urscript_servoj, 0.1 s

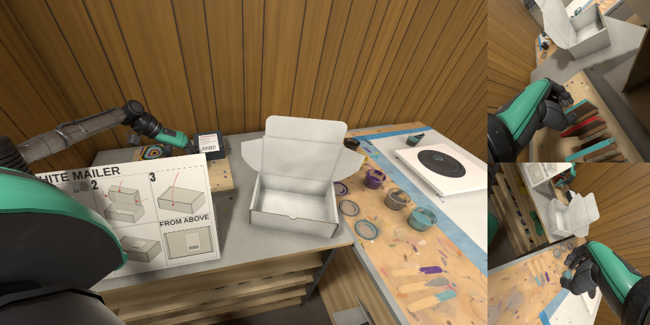R joints -1 57 25 124 90 -88 -49, 383 -318 293, 24 -8 -97, 35 94 1, 25, tips 15 27 124, 21 67 125, 4 66 125, -13 67 122, -27 69 109. L joints 37 73 -43 66 116 -64 -74, 459 497 112, -1 0 -100, -64 77 1, 21, tips 15 -29 124, 21 -65 126, 4 -65 125, -12 -65 122, -28 -67 109. Torso joints 338. Base. Head 29 40. Camera 92 41 602, 64 37 -67, 48 -88 -2
servoj([-0.0107, 0.9959, 0.4280, 2.1602, 1.5675, -1.5358, -0.8569]) # right
rq_move(188) # right
set_thumb([0.015, 0.027, 0.124]) # right
set_index([0.021, 0.067, 0.125]) # right
set_middle([0.004, 0.066, 0.125]) # right
set_ring([-0.013, 0.067, 0.122]) # right
set_little([-0.027, 0.069, 0.109]) # right
servoj([0.6372, 1.2676, -0.7539, 1.1571, 2.0230, -1.1099, -1.2937]) # left
rq_move(199) # left
set_thumb([0.015, -0.029, 0.124]) # left
set_index([0.021, -0.065, 0.126]) # left
set_middle([0.004, -0.065, 0.125]) # left
set_ring([-0.012, -0.065, 0.122]) # left
set_little([-0.028, -0.067, 0.109]) # left
set_torso([0.338])
set_base([0.000, 0.000, 0.0000])
set_head([0.5038, 0.7018])

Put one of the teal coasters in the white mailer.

servoj([-0.0116, 0.9952, 0.4294, 2.1605, 1.5677, -1.5364, -0.8572]) # right
set_index([0.022, 0.068, 0.125]) # right
servoj([0.6369, 1.2250, -0.7564, 1.1055, 2.0090, -1.1039, -1.3232]) # left
set_base([0.000, 0.000, -0.0001])
